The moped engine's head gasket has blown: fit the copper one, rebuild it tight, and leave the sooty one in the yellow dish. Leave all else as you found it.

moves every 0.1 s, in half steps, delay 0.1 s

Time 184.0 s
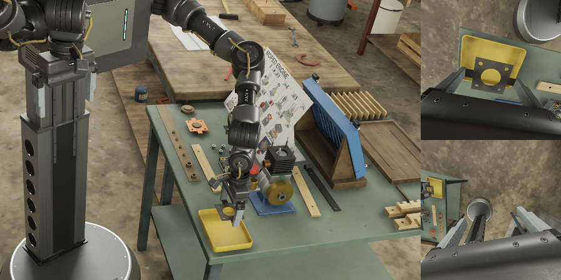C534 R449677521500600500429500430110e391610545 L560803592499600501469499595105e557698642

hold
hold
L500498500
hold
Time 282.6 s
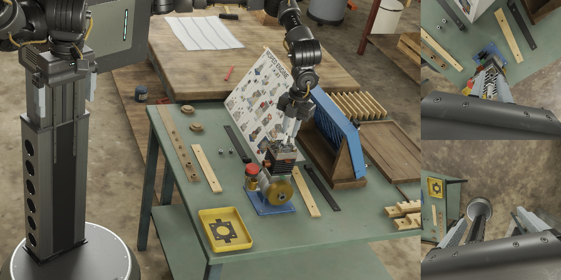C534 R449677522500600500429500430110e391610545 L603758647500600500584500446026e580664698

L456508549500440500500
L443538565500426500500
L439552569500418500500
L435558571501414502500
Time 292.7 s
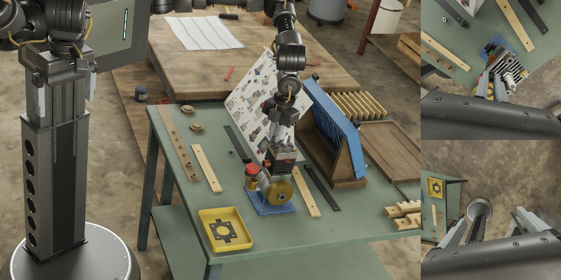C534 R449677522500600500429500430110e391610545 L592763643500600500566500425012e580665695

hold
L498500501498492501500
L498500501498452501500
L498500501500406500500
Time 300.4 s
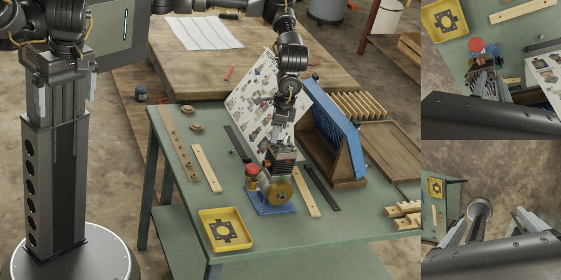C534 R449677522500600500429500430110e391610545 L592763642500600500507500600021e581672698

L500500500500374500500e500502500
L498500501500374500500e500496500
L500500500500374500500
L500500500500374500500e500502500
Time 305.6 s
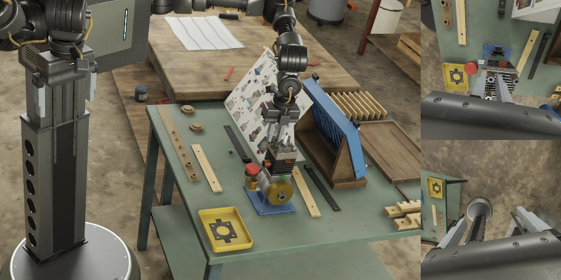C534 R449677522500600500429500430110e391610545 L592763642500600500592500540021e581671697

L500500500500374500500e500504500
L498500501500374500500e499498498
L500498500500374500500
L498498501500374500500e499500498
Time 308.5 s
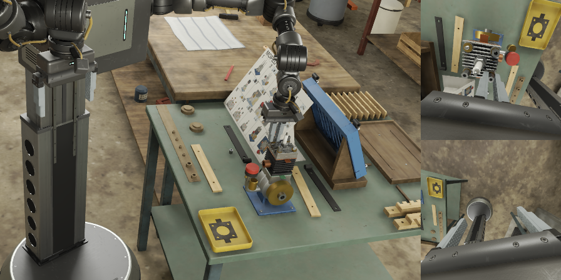C534 R449677522500600500429500430110e391610545 L592763642500600500401500486012e580669697

L500500500500626500500e497482490
L500500500500626500500
L500500500500626500500
L500500500500626500500e499496498
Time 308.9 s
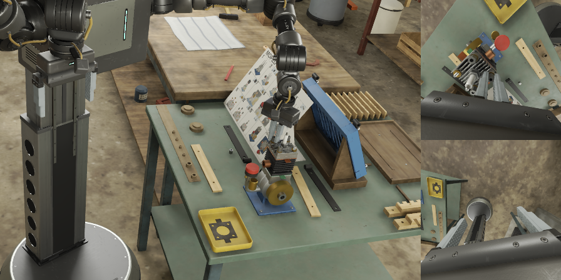C534 R449677522500600500429500430110e391610545 L592763642500600500426500567012e580666696

L500500500500626500500
L500500500500624500500e501504502
L500500500500626500500
L500500500500626500500e501504502
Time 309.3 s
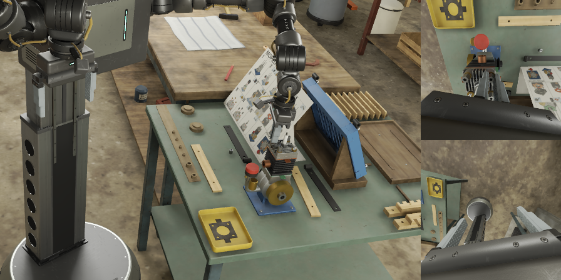C534 R449677522500600500429500430110e391610545 L592763642500600500503500600012e580665695

L500500500500626500500
L500500500500626500500
L500500500500626500500e501504502
L500500500500626500500
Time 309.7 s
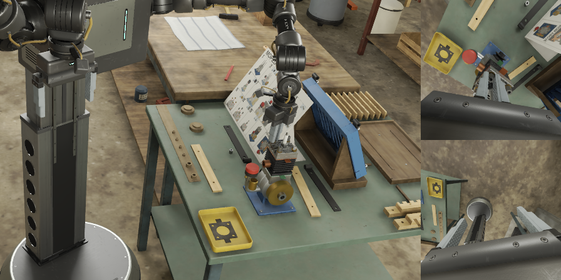C534 R449677522500600500429500430110e391610545 L592763642500600500579500562012e580665695

L500500500500626500500e501504502
L500500500500626500500
L500500500500628500500
L500500500500628500500e500502500
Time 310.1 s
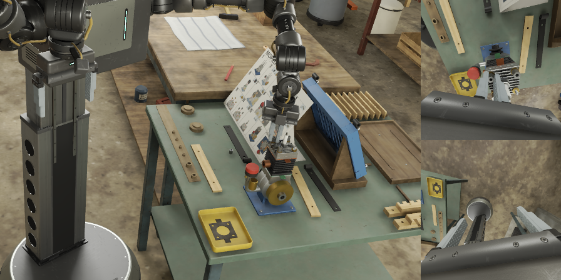C534 R449677522500600500429500430110e391610545 L592763642500600500598500480012e580665695

L500500500500618500510
L500500500500578500509
L500500500500534500500
hold
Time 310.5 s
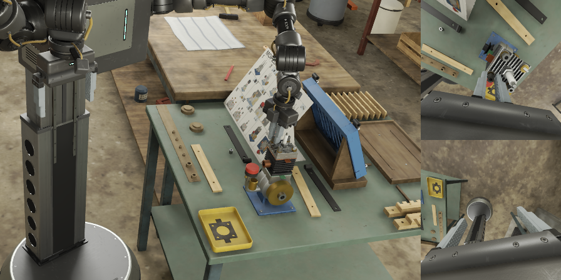C534 R449677522500600500429500430110e391610545 L592763642500600500557500418022e580665695

L498500501500492500500
L500500500500450500500
L500500500500406500500
L500500500500380500500
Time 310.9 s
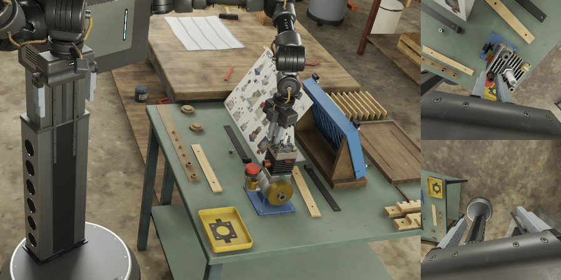C534 R449677522500600500429500430110e391610545 L591763642500600500564500423021e580665695

L501500502500376500500
L500500500500374500500
L500500500500372500500
L500500500500374500500
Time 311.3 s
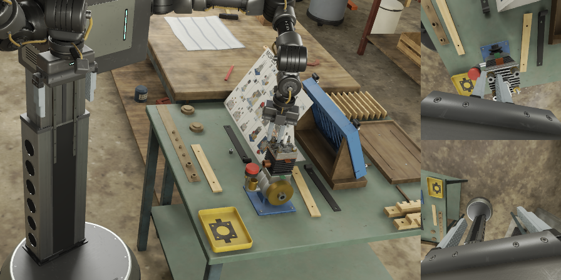C534 R449677522500600500429500430110e391610545 L592764642500600500600500497021e580670697

L498500501500374500500e501504506
L500500500500374500500e499492498
L500500500500374500500
L499498498500372500500e500500500
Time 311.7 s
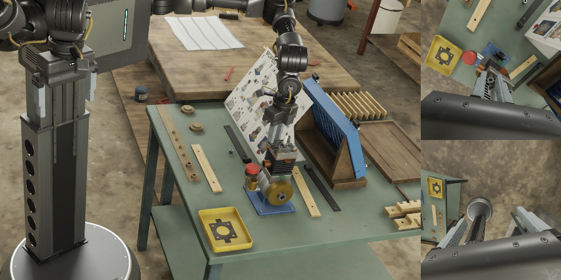C534 R449677522500600500429500430110e391610545 L592764642500600500567500574021e581671697

L498500501500372500500e500500500
L500498500500374500500
L500500500500374500500e500500500
L500500500500374500500e499494498
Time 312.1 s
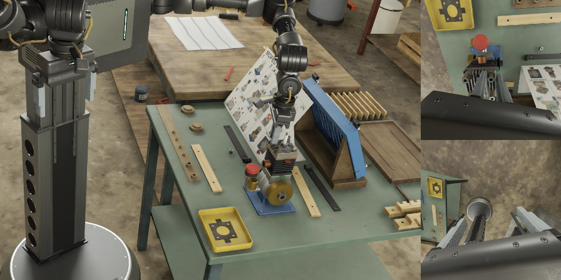C534 R449677522500600500429500430110e391610545 L592763642500600500485500599021e581672698

L500500500500374500500
L498500501500376500500e500502500
L498500501501374502500e500496500
L500498500500374500500
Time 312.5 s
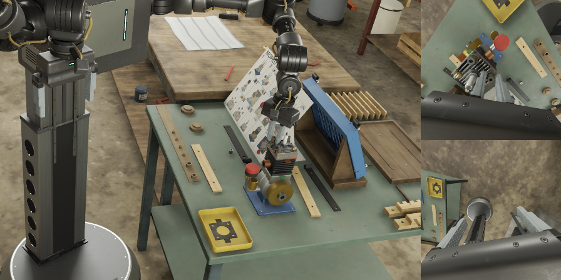C534 R449677522500600500429500430110e391610545 L591764642500600500415500553021e581672698

L500500500500374500500e500498500
L500500500500374500500
L500500500500374500500e500504500
L500500500501374502500e500496500
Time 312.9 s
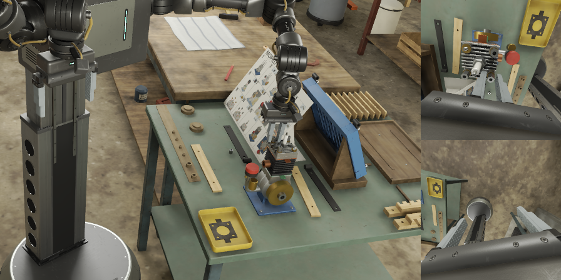C534 R449677522500600500429500430110e391610545 L592763642500600500405500469021e581671698

L500500500500380500479
L500498500500420500500
L499502503500466500500
hold
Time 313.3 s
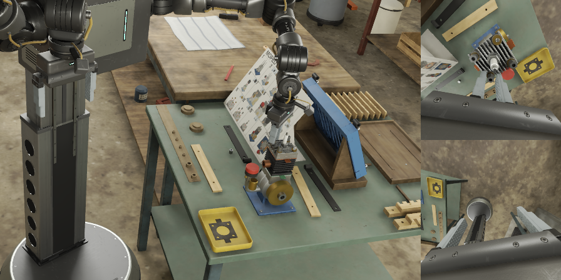C534 R449677522500600500429500430110e391610545 L591764642500600500453500412017e581672697

L500500500
hold
L500500500500510500500
L500500500500550500500e499486498
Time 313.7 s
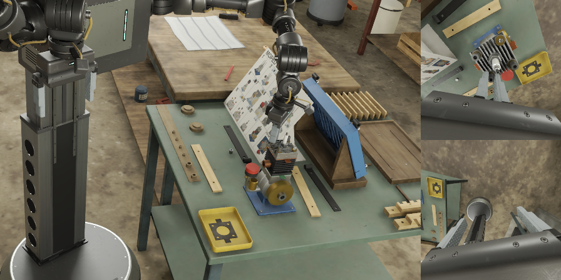C534 R449677522500600500429500430110e391610545 L592764642500600500455500411012e581672698

L500500500500596500500
L500500500500622500500
L500500500500628500500e498482492
L500500500500630500500
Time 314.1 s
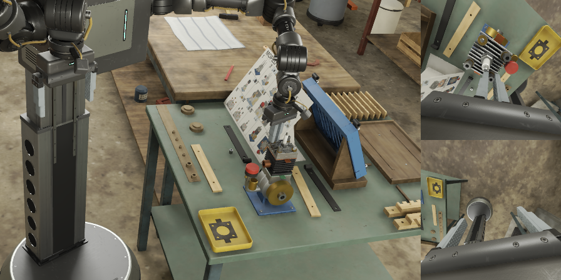C534 R449677522500600500429500430110e391610545 L592764642500600500416500446012e581670697

L500500500500628500500
L500500500500630500500e497482495
L500500500500628500500e498490496
L500500500500630500500
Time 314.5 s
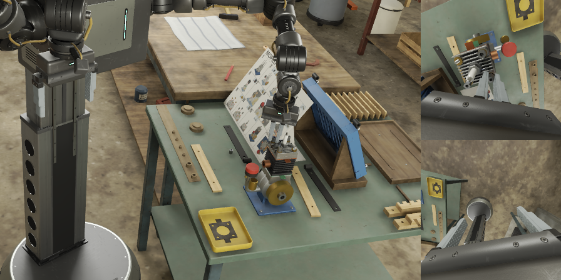C534 R449677522500600500429500430110e391610545 L592764642500600500405500532012e580666696

L500500500500630500500
L500500500500630500500e501504502
L500500500500630500500
L500500500500630500500e501506502
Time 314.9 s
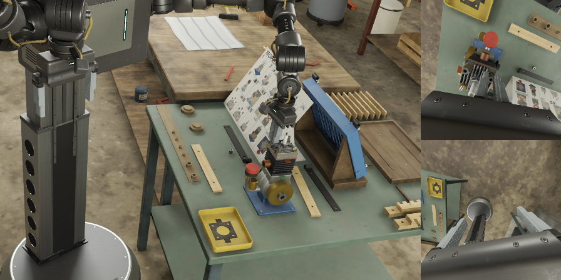C534 R449677522500600500429500430110e391610545 L592764642500600500466500594012e580666695

L500500500500630500500
L500500500500628500500
L500500500500630500500e500500500
L500500500500628500500
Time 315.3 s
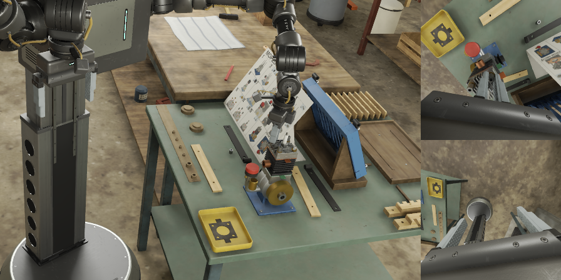C534 R449677522500600500429500430110e391610545 L592764642500600500552500585012e580665695

L500500500500628500500e501504502
L500500500500630500500
L500500500500628500500e501504502
L500500500500620500500
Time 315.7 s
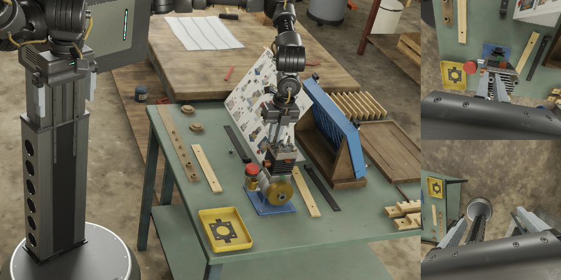C534 R449677522500600500429500430110e391610545 L592764642500600500599500513012e580666695

L500500500500610500500
L500500500500592500500
L500500500500572500500e500502500
L500500500500544500500
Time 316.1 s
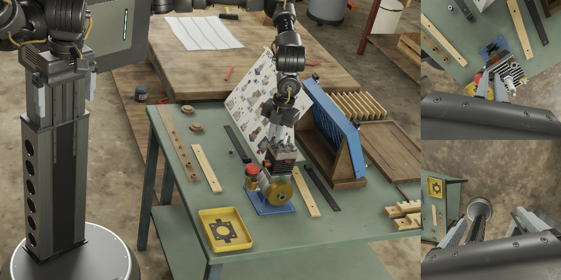C534 R449677522500600500429500430110e391610545 L592764642500600500579500438012e580665695

hold
hold
hold
L500500500500502500510
